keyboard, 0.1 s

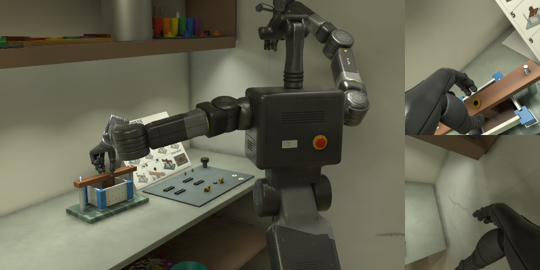R 304 107 2053, 0 100 0, -18 0 98, 96, tips 15 -12 123, 21 106 124, 4 106 125, -13 107 122, -28 104 102. L -372 544 1656, 1 100 1, 74 0 -67, 44, tips 14 -17 124, 24 -76 125, 6 -76 125, -10 -40 61, -22 -40 55. Base. Camera 1515, 0 24 97, 100 1 0

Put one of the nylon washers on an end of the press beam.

L> r2 x1 ring 0 0 1 little 0 0 1
